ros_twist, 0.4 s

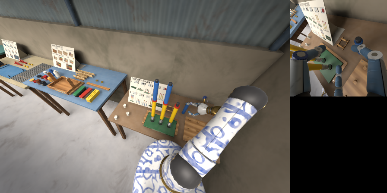R 514 -221 235, 61 51 -61, -11 -71 -70, 74, tips 0 -45 147, 39 23 147, -39 23 146. Base. Camera 18 153 917, 66 2 -75, 2 -100 0

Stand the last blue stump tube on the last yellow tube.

twist: {linear: {x: 0.061, y: -0.018, z: 0.003}, angular: {x: -0.42, y: 0.49, z: 0.01}}
gripper: {position: 0.075}
thumb: {thumb_x: 0.000, thumb_y: 0.000, thumb_z: 0.000}
index: {index_x: 0.000, index_y: 0.000, index_z: 0.000}
middle: {middle_x: 0.000, middle_y: 0.000, middle_z: 0.000}
cmd_vel: {linear: {x: 0.000, y: 0.000}, angular: {z: 0.000}}
